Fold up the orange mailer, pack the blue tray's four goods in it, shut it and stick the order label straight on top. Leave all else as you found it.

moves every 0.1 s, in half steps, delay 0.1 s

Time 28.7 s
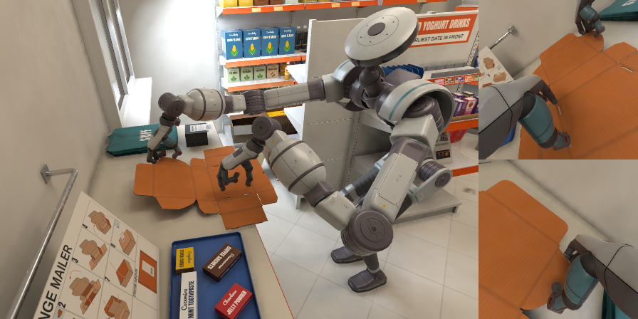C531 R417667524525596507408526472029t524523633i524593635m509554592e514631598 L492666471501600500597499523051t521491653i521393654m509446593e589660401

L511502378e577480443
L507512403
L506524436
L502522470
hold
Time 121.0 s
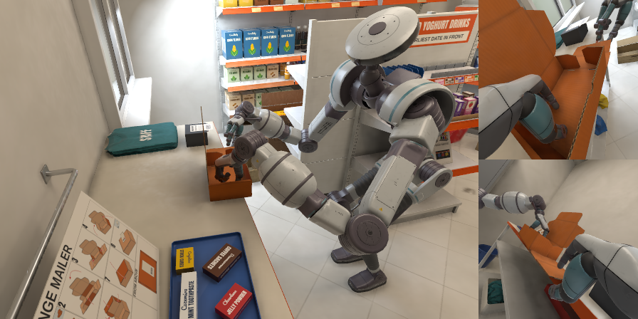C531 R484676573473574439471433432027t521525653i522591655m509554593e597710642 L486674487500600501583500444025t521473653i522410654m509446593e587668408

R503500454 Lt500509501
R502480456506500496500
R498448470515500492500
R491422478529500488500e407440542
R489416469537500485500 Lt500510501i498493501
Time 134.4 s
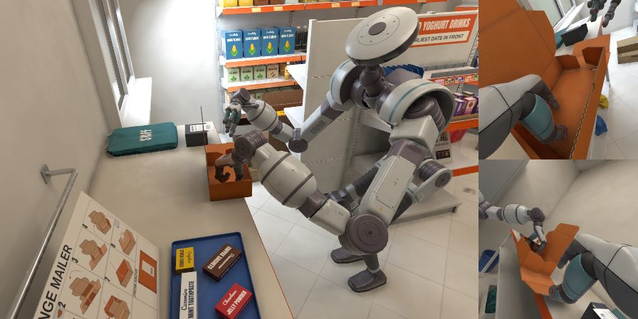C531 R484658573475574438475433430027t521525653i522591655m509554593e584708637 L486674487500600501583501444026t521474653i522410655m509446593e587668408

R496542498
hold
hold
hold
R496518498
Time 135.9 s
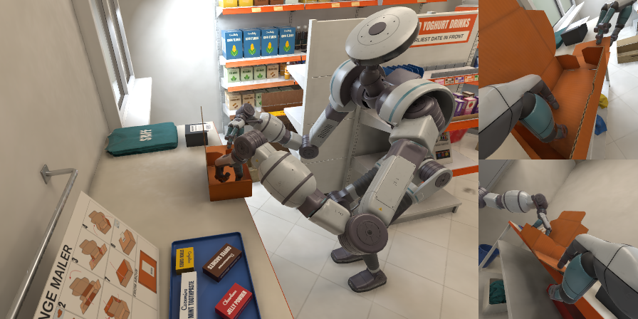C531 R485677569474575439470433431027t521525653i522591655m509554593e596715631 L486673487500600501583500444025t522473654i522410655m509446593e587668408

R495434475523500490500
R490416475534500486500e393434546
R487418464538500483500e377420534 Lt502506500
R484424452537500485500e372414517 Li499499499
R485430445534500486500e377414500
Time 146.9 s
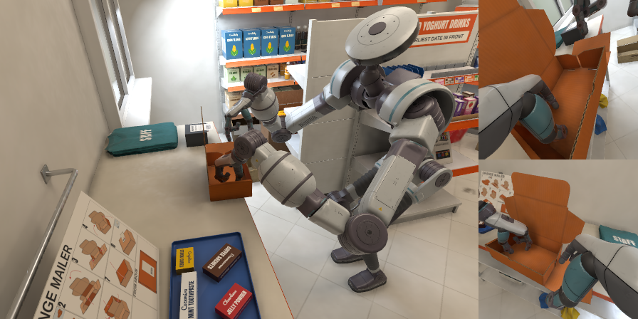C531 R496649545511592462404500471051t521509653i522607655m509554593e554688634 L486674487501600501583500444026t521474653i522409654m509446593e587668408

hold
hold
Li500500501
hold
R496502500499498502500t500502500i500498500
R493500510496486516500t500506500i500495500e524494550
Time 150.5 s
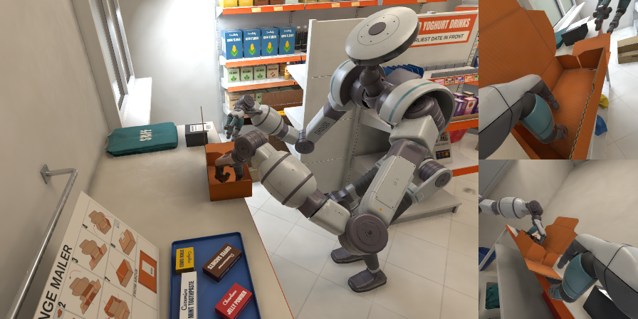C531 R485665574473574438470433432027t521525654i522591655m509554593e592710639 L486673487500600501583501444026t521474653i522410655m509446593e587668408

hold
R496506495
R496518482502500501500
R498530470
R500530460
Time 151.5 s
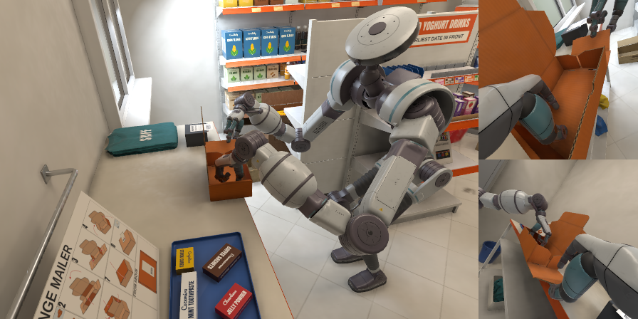C531 R486662562477583448467444424027t521525654i522591655m509554593e585707639 L486674487500600501583501444026t521474653i522410655m509446593e588668408

R488438440538494483500t500500499e368408504 Lt500503501
R489442434531488487500e375414481
R495450427528482490500e390424461
R499456423522480491500
R505466420516478495500t500502500 Lt500503501
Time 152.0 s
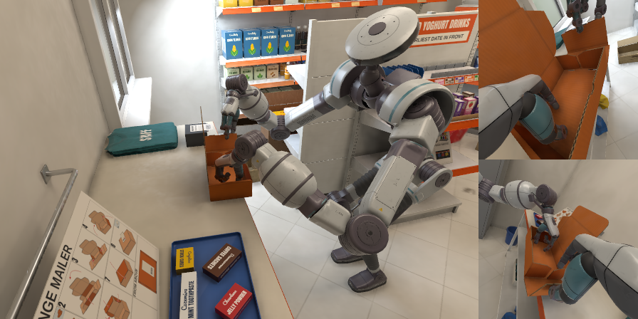C531 R485648547491596475470473408029t521523653i522591655m509554593e553686637 L486674487500600501583501444026t521474653i522410655m509446593e587668408

R509476417510478498500t500503500
R512488416505476498500
R513498417501474498500t501503500 Li500499500
R514506424498472499500t501503500
R513510435498468499500
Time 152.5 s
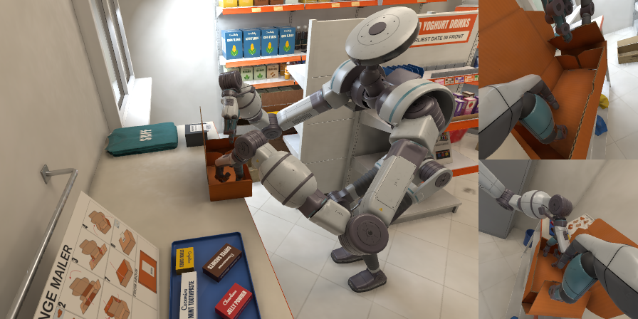C531 R489643526498598481490481402028t521525653i522591655m509554593e538676622 L486674487500600501583501444026t521474653i522409655m509446593e587668408

R513520444498464499500
R510532449498466499500e495508453 Lt500503502
R507546456498478499500e505520464 Li500500501
R503554463e514526478
R498560477t500499500 Lt500504501
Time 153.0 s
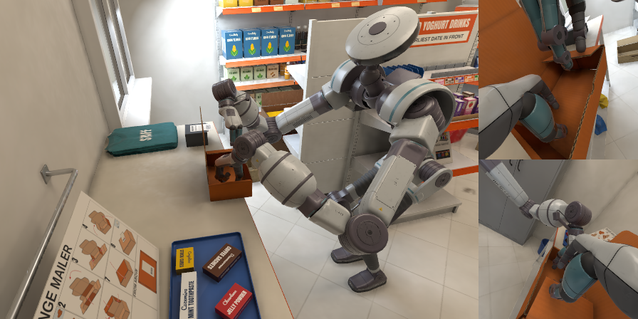C531 R493649513503598480515480403025t522527653i522591655m509554593e535677610 L486673487501600501583500444025t522473654i522409655m509446593e587668408

R498558486t500498500 Lt500505500
R496540494
Rt500498500
R496506500 L501532498i500500499
R496502500
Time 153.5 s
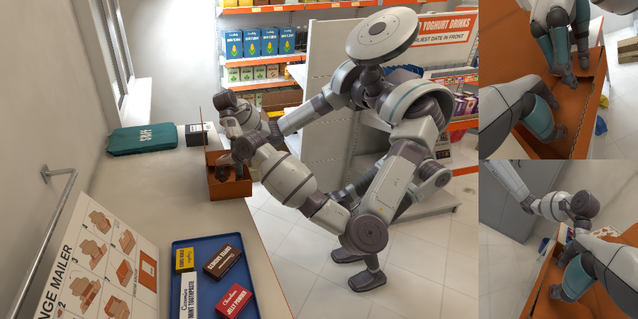C531 R493658511503598480514480403026t522526653i522591655m509554593e539682610 L486673487500600501583501444025t521474653i522410655m509446593e587668408

R495482504
R494458508t499497501
R494446512 Lt500505501
R492442520497500501500
R487440538487500503500 Li500501501
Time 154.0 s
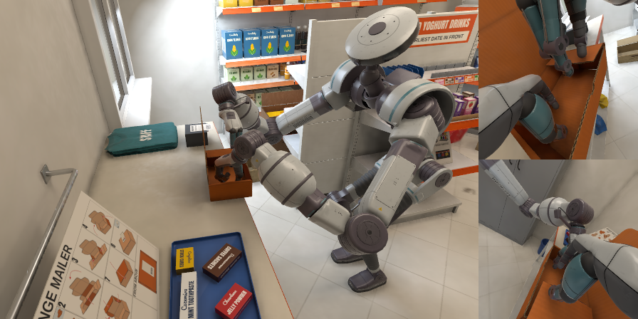C531 R493649513503598479514479403029t521523654i522591655m509554593e536678610 L486674487501600501583500444026t521474653i522409654m509446593e587668408

R479436559479498505500
R473446578472498506500
R470460590470498507500t500502500e526520541
R463480602468498506500e537532542
R459496610466496505500
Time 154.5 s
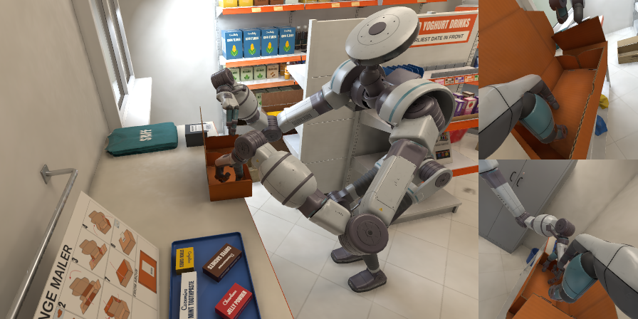C531 R487634530497591459517460410028t521524654i522591655m509554593e538677618 L486673487500600501583501444026t521474653i522410655m509446593e587668408

R459524605468496506500
R461546597472496506500
R461564588477496506500
R463564580481496506500
R476546551489498503500 Lt500505500
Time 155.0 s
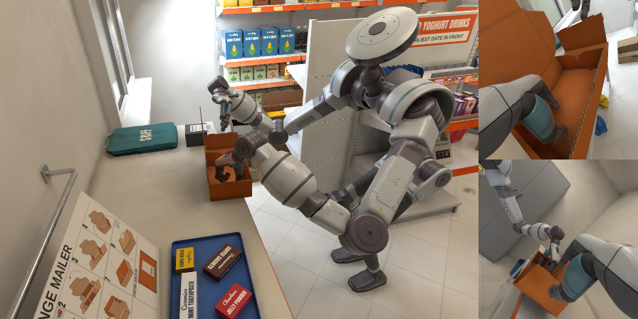C531 R478641555494577437523440424027t521525654i522591655m509554593e550687627 L486673487500600501583501444026t521474653i522410655m509446593e587668408

R487522520
hold
Li500499500
hold
hold
R493538496495498497500
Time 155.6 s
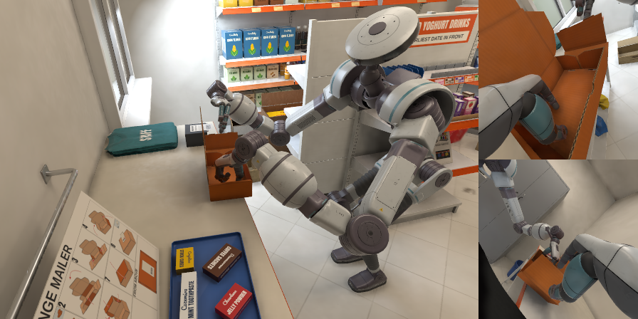C531 R477645559493575435524438426027t521525654i522591655m509554593e553690629 L486674487499600501583501444026t521475653i522410655m509446593e588668408

R490570493490498497500
R492580480490498497500
R499560468494498499500 Lt500504502
R504534453 L501532498
R504514444e504516466
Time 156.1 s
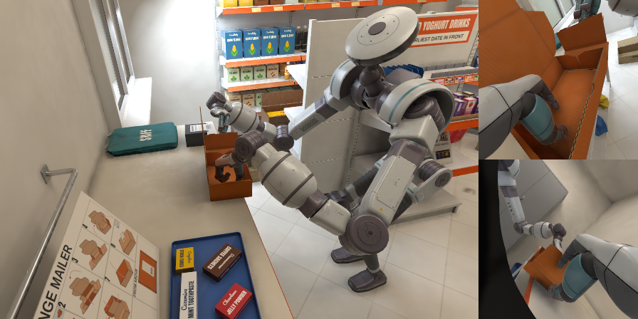C531 R476658556495571430525433430027t521525654i522591655m509554593e558696625 L486674487500600501583501444026t521475653i522410655m509446593e588668408

R504502439 Lt500504501
R504502439
R506502440
R505502442t500500499
R503500450
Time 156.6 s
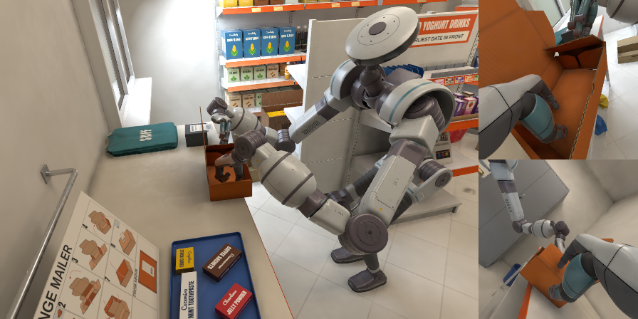C531 R478658542495571430525433430027t521525654i522591655m509554593e558699617 L486673487500600501583500444026t521474653i522410655m509446593e587668408

R501496458502502501500
R501496462
R502496465503500499500i500500499
R501500476
Ri500501500
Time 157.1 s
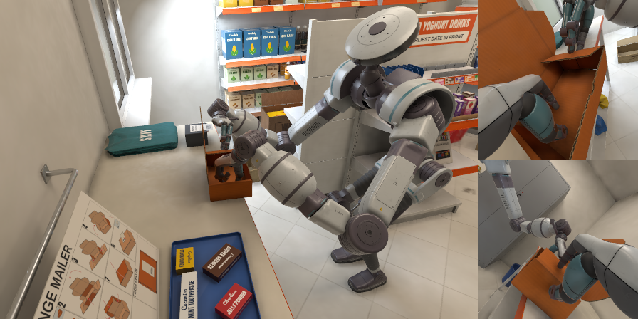C531 R480657531495572431525434429027t521525653i522591655m509554593e557699612 L486673487500600501583500444026t521474653i522410655m509446593e587668408

hold
R496504500t500503500i500498500
Rt501507499i501494499m500500497 Lt500505500
Ri501493499m500499496
Ri500496500m500500496
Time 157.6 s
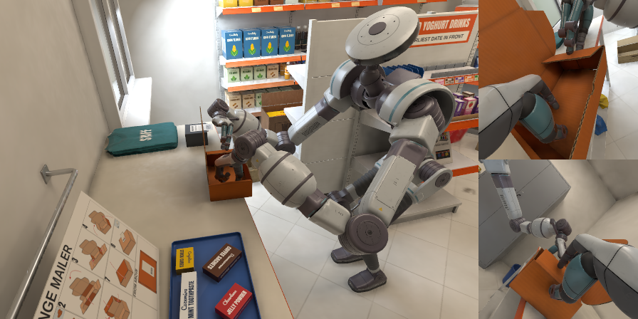C531 R480657530495572431525434429025t521526653i522590654m509554592e557699612 L486673487500600501583500444026t521474653i522410655m509446593e587668408

Rt500504500i500497500m500500496
Rm500500496
R496506495510504503500t500504500m500501497 Lt500504501
R495508493526506507500t500506500i500497500m500501500
R496510491538508508500m500500502 Lt500503501
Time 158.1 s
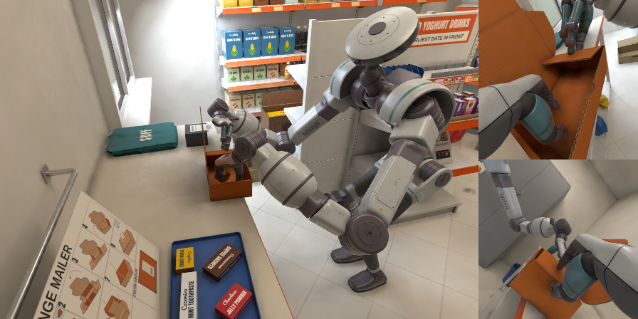C531 R480657530494574433524436427020t522529653i523586654m509554585e557699613 L486674487500600501583501444026t521475653i522410655m509446593e587668408

R495514488543510509500i501496500
R495516488543512509500t500504499i501495499m500500502
R495518488544512507500t500504499
R496520487546510508500e463460506
R494522486546510508500i500497500
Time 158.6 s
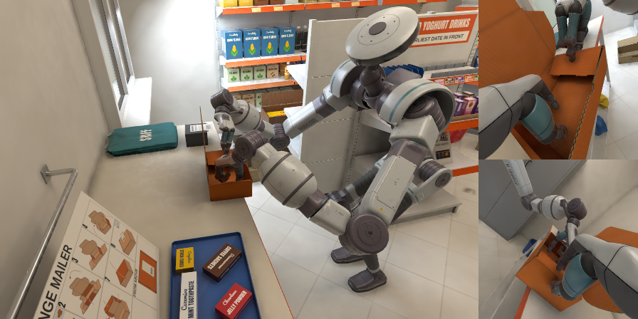C531 R479660529484592464521468408013t522535652i523583654m509554588e548689620 L486674487500600501583501444026t521474653i522410655m509446593e587668408

R494524486544510507500m500500499
R494526486545510505500
R493528487542510506500i500499500m500500498e462456494
R495528488538510504500m500500498e463448506
R496528491536508505500t501504500m500500496e463442515
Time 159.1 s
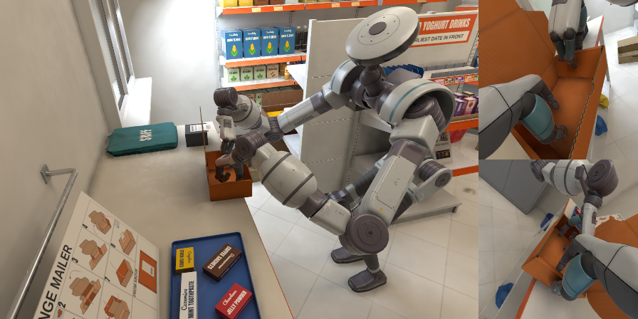C531 R479664528476597503513507401013t522534652i523581654m509555587e538678619 L486674487500600501583501444026t521474653i522409655m509446593e587668408

R496528491536508505500t501502500i500500501e462436512
R495524493528506503500t501501500i500501500m500500499e472450506 Lt500503501
R493514496513504500500i499502500m500500502e486474502
R496508498t500501500m500500503
Rt500501500m500500503
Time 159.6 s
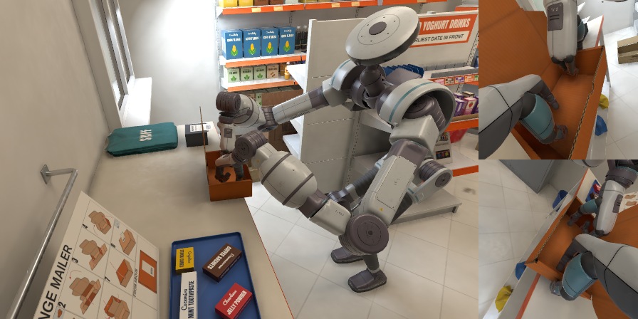C531 R478669528474592530506532405014t523533653i523582654m509555584e531665621 L486674487500600501583501444026t521474653i522409655m509446593e587668408

R496506498m500500503
Rt499500500m500500503 Lt500503501
hold
R497504501502500501500t500508498i501493499
Rt501517496i502485497m500500499
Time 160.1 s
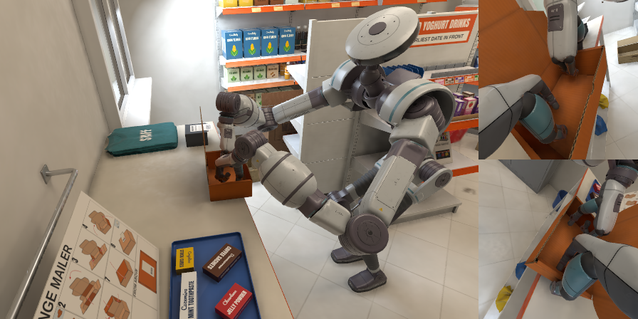C531 R478669528474592529506532405016t522533653i523584654m509554589e531666621 L486673487500600501583501444026t521474653i522409655m509446593e587668408

R499506502504500502500t502516496i502485496m500500497
R501506503505500503500t502516496i503484496m500500497e496486512
R500506504t502516496i503483496m500500497e493476519
R497506505504500500500t503517495i503482495e493474519
R497506505504500500500t502517495i503481494m500500498e494482512
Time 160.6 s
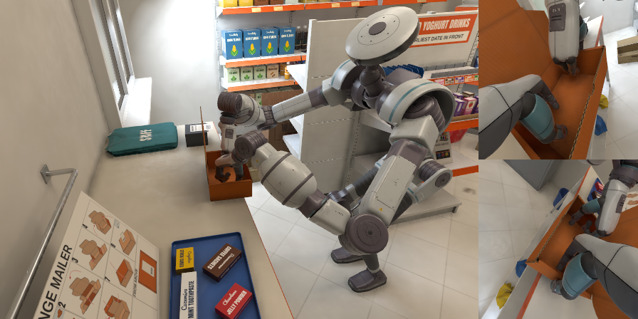C531 R479669528472591531505534406011t522537652i523582654m509554585e530663623 L486673487500600501583501444026t521474653i522410655m509446593e587668408

R497506505e496488507
Rt502517495i503480494 Li499500500
R496504503504502500500 Lt500503501
Rt503517495i503482494m500501499
R497504501503500499500t503518494i503482494
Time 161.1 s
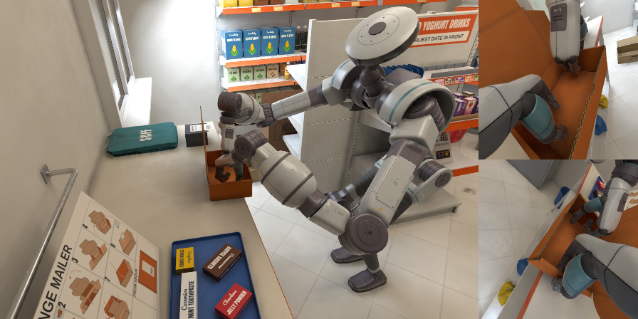C531 R479669530472590533505535407002t522542651i524575653m509554583e530661625 L486673487500600501583500444026t521474653i522410655m509446593e587668408

Rt503518494m500500499
Rt504519494i503485495m500500499
Rt504520493i503483494
Rt504522492i503481493m500500499
Rt504523491i503480492
R496504498496498498500i504480492m500500498
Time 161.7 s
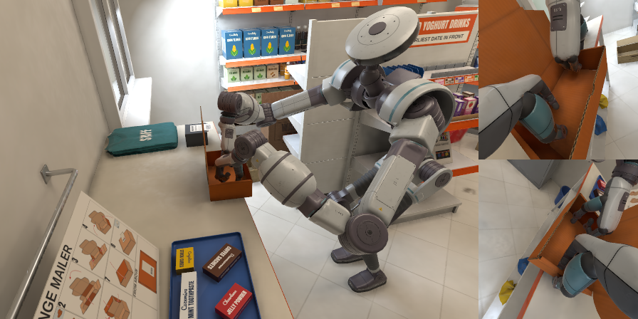C531 R479669530472590533505536407000t522545651i525571652m509555581e530660625 L486673487500600501583500444026t521474653i522410655m509446593e587668408

R498502499487496498500t504520493i503484494m500501498
R497502501479496496500t504517495i502486495 Lt501504501
R498504504478494495500t503514496i500488496
R497508501479494496500t503512496i501489496m500500499
R497514501486496497500t504512496i502491497
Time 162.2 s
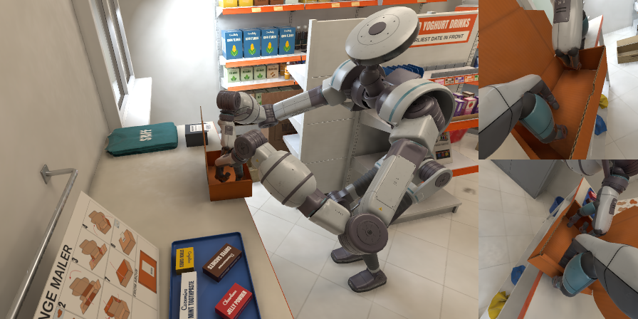C531 R479669530473594519509522403000t522545651i525571653m509556579e533664629 L486673487500600501583500444026t521474653i522410655m509446593e587668408

R496520500490498497500t504511497i501492498
R496526500i501494498
R497532501 Lt501504500
R497536501496500498500t500511497i501494498 Lt501505500
R497536501
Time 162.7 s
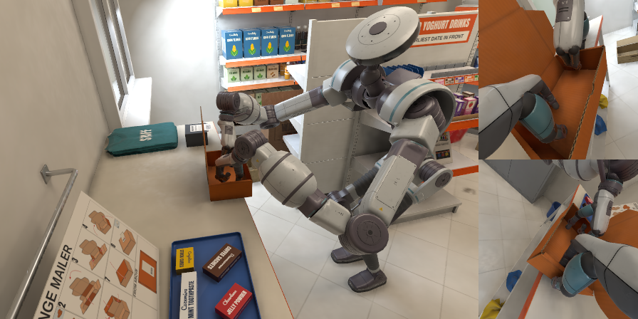C531 R479670530473595514510517402000t523543652i525568652m509557576e535666631 L486673487500600501583500444026t521474653i522409655m509446593e587668408

hold
Lt501505501
hold
hold
R495524504t501520493i502489495 Lt502510501i499496500
R497516505t502524491i503485493 L496528498t502512501i499495500
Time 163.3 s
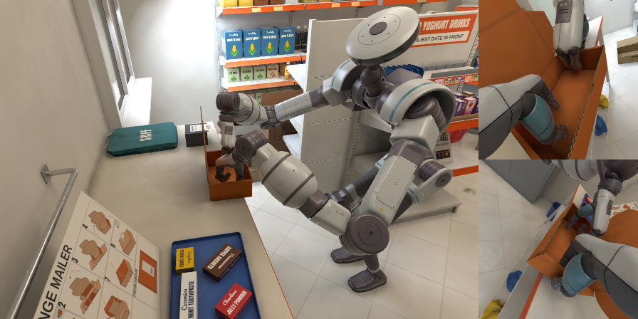C531 R479670530474596514510517402000t522542652i525567652m509557575e535666631 L486674487500600501583501444026t521474653i522409655m509446593e587668408

R495508504t502526491i503483493 L496506498t502513501i499494500
R495500504 L498476499i498493501
R498500504 L498434499t500509501i498494501
R499500502 L500400500t499500500i500499500
L503392495500496500500t499494500i501502500
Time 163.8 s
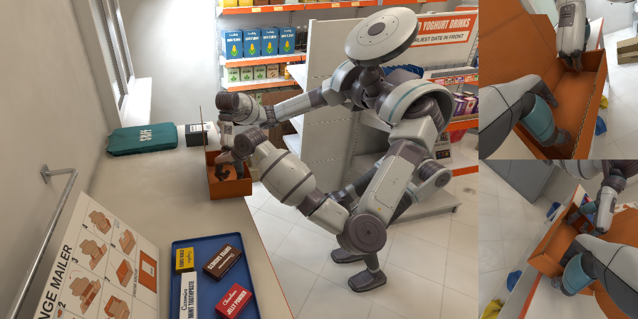C531 R478670530474596514510517402000t522543653i525567652m509557576e535666632 L486668487500600501583500444042t523486654i521402655m509446593e585666408

L505400482500490500500t499493499
L510428446500472500500i500502500
L518456413500456500500
R495502497 L524474391501446498500
R488502496500500500500 L526476388499444497500
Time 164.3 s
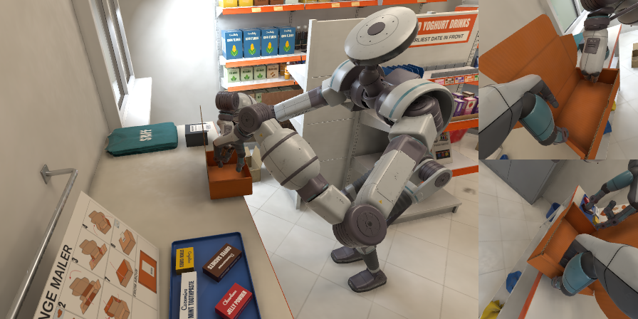C531 R478670530474596513510516402000t522543653i525568652m509557577e535666632 L488647477500600501591501460034t522480653i521405655m509446593e583656403

R475502496502500501500 L524476388498442499500e547474452
R462502494 L523476390498444499500e545472456
R455504491504500500500 L524474388498444499500
R454504490 L524478396496448498500
R452504489504500502500 L514486433496466498500
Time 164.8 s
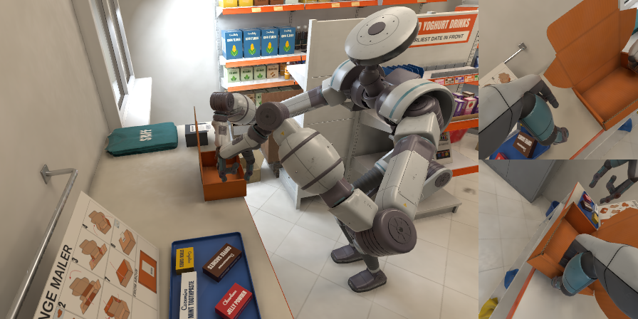C531 R472670529474595515510518402000t522543653i525567652m509557577e533664628 L494640448500600501600500508034t522480653i521405655m509446593e595650392

R453504491504500502500 L504496475498486499500
R462506494 L498502499
R477504497
hold
hold
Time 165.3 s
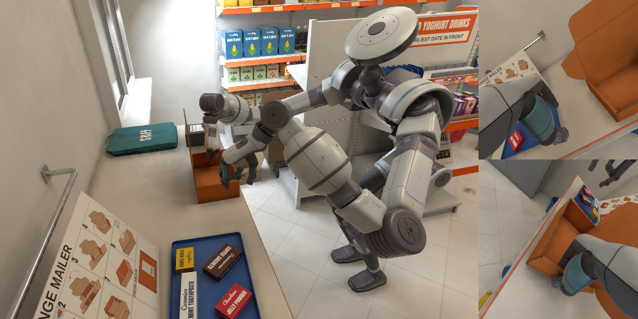C531 R462670527474595517510520403000t522544653i525568652m509556576e529661622 L496638440500600500597500524034t522480653i521405655m509446593e598648389

hold
Lt500501501i500498500
R500504500 Lt500508501i501490501m499499513
Lt500520502i503482501m498488538
Lt500525500i506473499m497453555
Lt500524497i504480498m498429543
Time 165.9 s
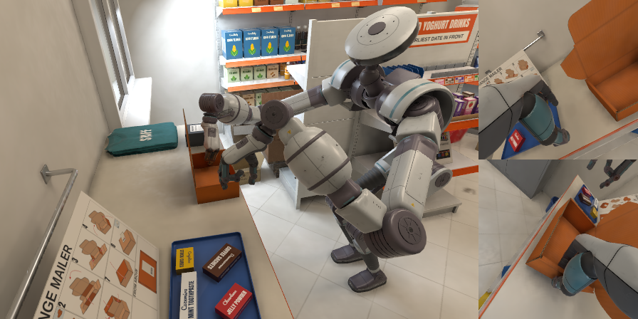C531 R461670527474595517510520403000t522543653i525567652m509556576e529661622 L496638440500600500597500523050t521489655i523394656m508445612e598648389

Li505486497m499441519
Lm500473501
Lm500490499
Li501499500
Lt500501500
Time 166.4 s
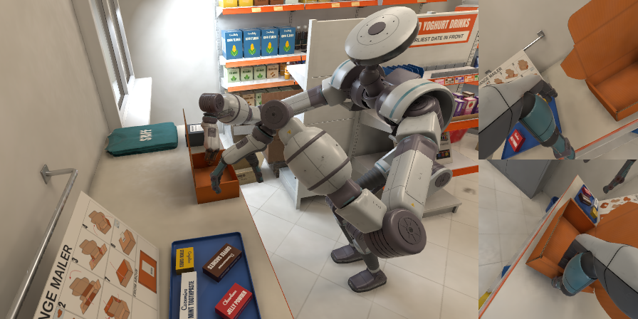C531 R461670527474595517510520403000t522543653i525567652m509556576e529661622 L496638440500600500597500523119t521513652i529370653m505373654e598648389

hold
hold
R500500500
hold
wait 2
Rt501515495i502489496m500500501 L483506460499502502500t500497501i500503501m500503500
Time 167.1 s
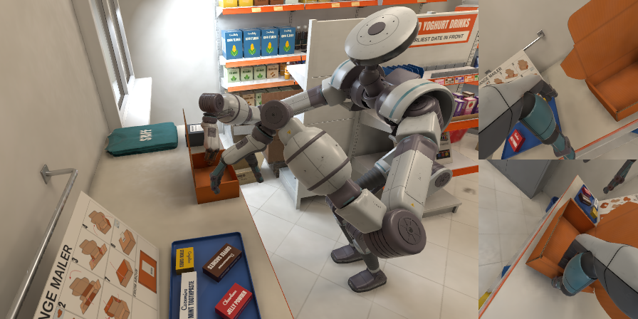C531 R461670527474595517510520403000t522543653i525568652m509556577e529661622 L496638440500600500597500523119t521514652i530370653m505370654e598648389

Rt500503499i500498499 L464514421500504504500t500494501i500506501m500507500
Rt500499500i500501500 L455518396499504506500t500491501i500509501m500510500
L455518396498504508500t500490500i500509500m500510500
R499498502498498499500i500501500 L455516396498504508500t500490500i500509500m500510500
R498494504496496498500t500500499i500501500 L455516396498504508500t500490500i500510500m500510500
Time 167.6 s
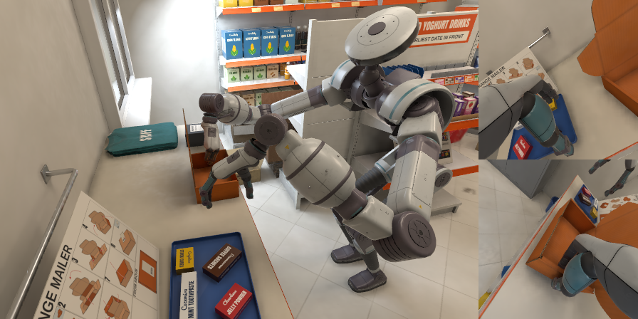C531 R461670527474595517510520403001t522541653i525569653m509556577e529661622 L488641422497600500598503521103t522504653i530381655m506380654e603648386

R500484504492492498500t500496499i499505500 L454518398497504510500t500490500i500510500m500511500
R502474505486488497500t500491500i498512501m500497505 L454518398497504510500t500489500i500510500m500511500
R501460507483486498500t500488501i498516502m500498510 L455516396497504510500t500495500i500504500m500505500e508494493
R499450506483490498500t500489501i498515502m500499506 L455516396497504510500t500496500i500504500m500504500e503490495
R500442504484492496500m499500508 L456518397498504508500t500497500i500502500m500501500
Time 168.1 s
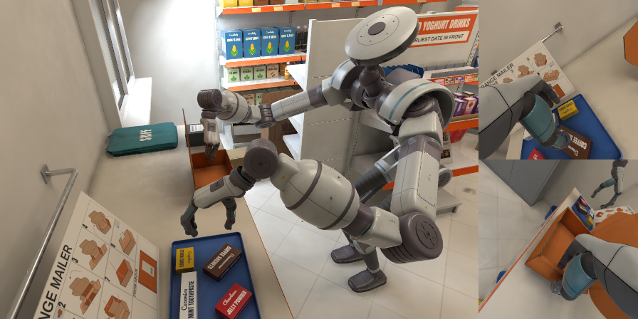C531 R462665528474596507518512402015t521532653i523581654m509554583e529661624 L476645396491600499598509517073t522489653i530395655m506396654e606647385

R501438507485494494500m499500507 L455518398500504509500t500487500i500509500m500505500
R502440530488498496500 L457518399497504510500t500499500i500501500m500501500
R505446552 L462522404497504510500
R506454564497514496500 L480534420
R506458559496530494500 L500542439m500499500
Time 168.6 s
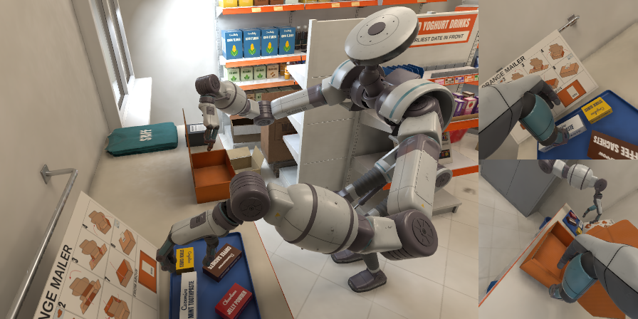C531 R462650533476597495522500402026t521526653i522590655m508554592e529657627 L465650371484599499598516512065t522484653i530399655m506399654e602645386

R504464549494548490500 L508534463t500501500
R501468541493560487500
R500470540491566486500
R500470540491566486500
R500470540493566487500
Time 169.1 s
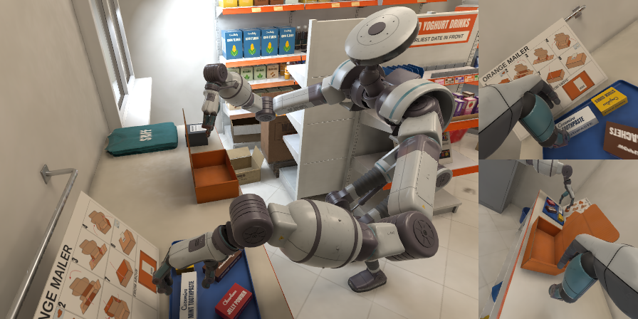C531 R463640546483599498480495402026t521526653i522590655m508554592e533656638 L465656362483599498598517512068t521486653i530398655m506398654e603647386

R500470538493566487500
R500470540493568487500
R500470540491568486500
R500470540493566487500
R500470540493566487500
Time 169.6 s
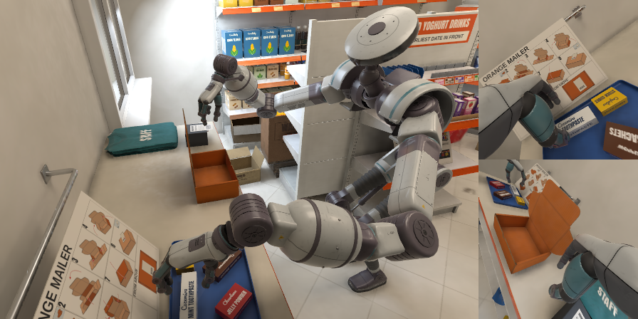C531 R464632556495600497428494431026t521526653i522590655m508554592e535654645 L465656363483598498598517512068t521486653i530398655m506398654e603647386

R500470538493566487500e497468519
R500470538492562489500e499444538
R501480525496540494500e501450534
R501492512499516497500e501476516 L500500500
hold
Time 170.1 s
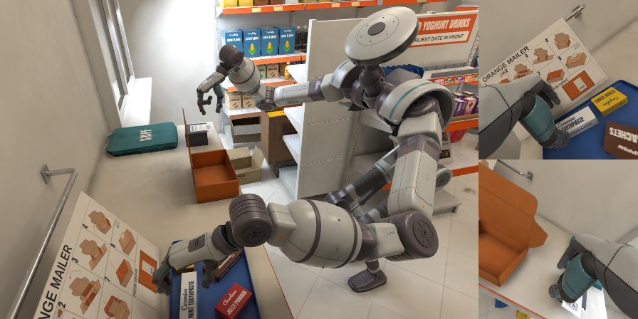C531 R464625566502600492403500476026t521526653i522590655m508554592e535645651 L465656363483599498598517512068t521486653i530398655m506398654e603647386

hold
R499502497500500500500
hold
hold
hold
R500500500
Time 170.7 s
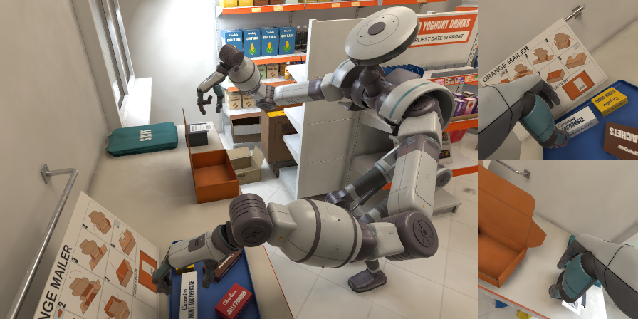C531 R464625565502600492403500478026t521526653i522590655m508554592e535644651 L465656362483599498598517512068t521486653i530398655m506398654e603647386

R502498501
R504496502
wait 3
Ri500501500
Rt500494501i500508501m500500508
Rt500481502i500521502m499508531
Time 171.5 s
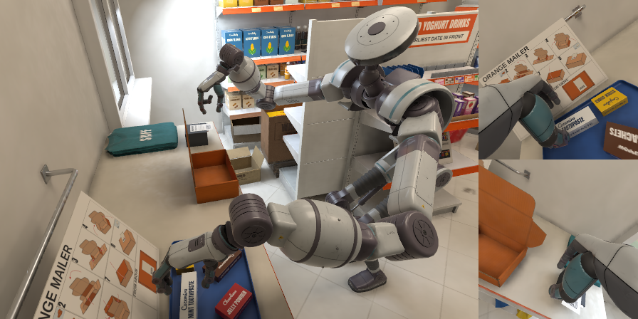C531 R464625566502600492403500478026t521526653i522591655m508554592e535644651 L465656362483599498598517512068t521486653i530398655m506398654e603647386

Rt500470500i503527500m498539554
Rt500469497i504527497m499568549
Rt500479497i503517497m499558526
Ri503509498m499531505
Ri504502500m499516500
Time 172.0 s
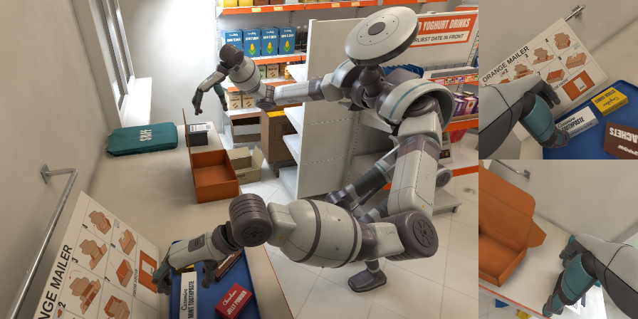C531 R464625566502600492403500478111t521489653i526627654m506614655e535644651 L465656362483599498598517512068t521486653i530398655m506398654e603647386

Ri503501500
hold
hold
hold
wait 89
L498526499t500497500i500503500m500503500
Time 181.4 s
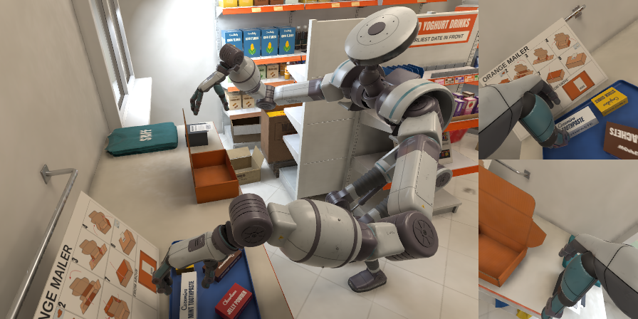C531 R464625566502600492403500478119t521486652i530630654m506630655e535644651 L465656362483599498598517512068t521486653i530398655m506398654e603647386

L498552499t500495500i500505500m500505500
L498562499t500495500i500505500m500505500
L499550497t500496500i500505500m500505500
L500540500t500496500i500505500m500505500
L502538501t500496500i500506500m500505500
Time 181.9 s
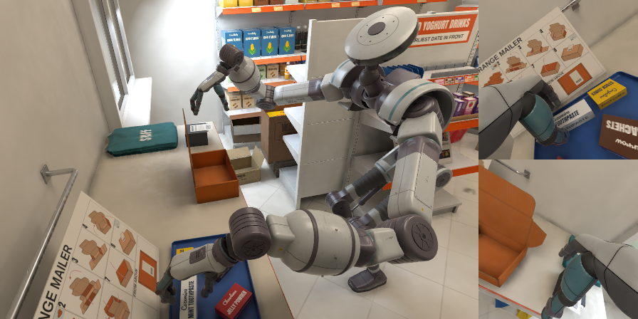C531 R464625565502600492403500478119t521486652i530630654m506630655e535644651 L464666362483599498598517512057t522481653i530404655m506404654e605651387

L500524500t500496500i500506500m500505500
Lt500496500i500506500m500505500
Lt500496500i500506500m500505500
Lt500496500i500506500m500505500
Lt500496500i500501500m500505500
